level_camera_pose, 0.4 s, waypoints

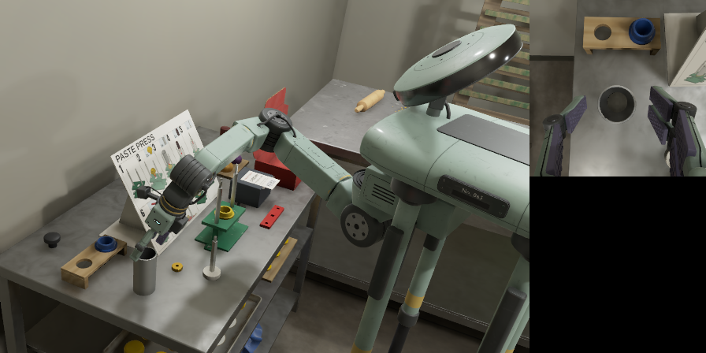R -184 741 989, -39 91 15, 36 0 93, 80. Base. Camera 1654, 6 46 88, 99 -13 0
R454685497461591515536500593080 B500500500

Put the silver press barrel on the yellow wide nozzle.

R454693497461591515536500593080
